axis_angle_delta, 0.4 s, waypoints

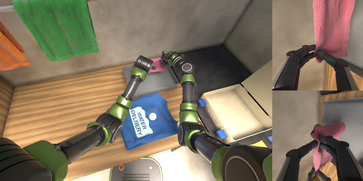R 778 -184 211, 67 35 -66, -58 -30 -75, 1, tips 0 -7 142, 12 11 145, -12 11 146. L 734 -27 212, 89 7 -45, -45 -3 -89, 1, tips 0 6 142, 12 -12 147, -12 -11 146. Base. Head 0 57. Camera 105 -1 860, 54 0 -84, 0 -100 0

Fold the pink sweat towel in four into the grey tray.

right position: 4.5 1.0 -1.3; rotation: -0.29 -0.26 -0.92 0.2; gripper: 0.0; thumb: 0.0 1.3 -0.6; index: 0.0 -1.4 -0.6; middle: 0.0 -1.5 -0.7
left position: 4.5 1.0 -1.3; rotation: -0.45 -0.19 -0.87 0.2; gripper: 0.0; thumb: 0.0 -1.5 -0.7; index: 0.0 1.7 -0.7; middle: 0.0 1.7 -0.7
base: 0.0 0.0 0.0
